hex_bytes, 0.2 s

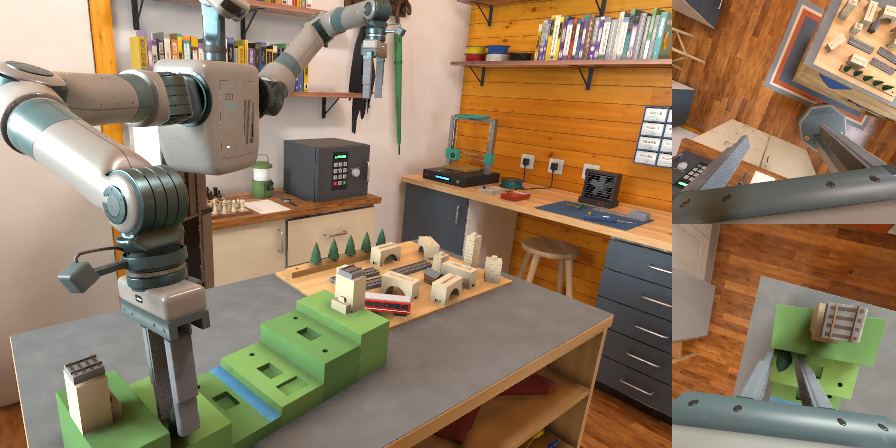R -174 386 467, 11 99 -11, -70 16 70, 41. L 123 35 1611, 0 100 0, -35 0 -94, 128. Base. Camera 470, 1 29 96, 100 -4 0

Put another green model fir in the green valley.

77680E64E7F68057FFAE3800800800800800800000800800800
